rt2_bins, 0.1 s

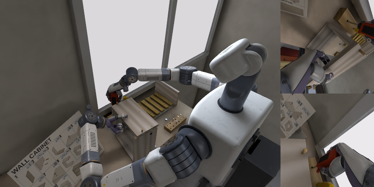R 683 18 219, 3 1 -100, 76 65 2, 36, tips 16 18 124, 20 69 126, 4 69 126, -12 65 121, -28 63 109. L 484 94 251, -30 -95 1, -1 1 100, 38, tips 15 -20 124, 24 -73 125, 6 -73 126, -10 -40 66, -21 -39 59. Base. Camera -71 545 1031, 54 -55 -64, -69 -73 4

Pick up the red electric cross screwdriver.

0 122 118 133 128 128 138 200 128 128 128 128 128 128 128 128 128 128 128 128 128 128 128 128 128 128 128 128 128 154 128 128 128 128 128 128 128 128 128 128 128 128 128 128 128 128 128 128
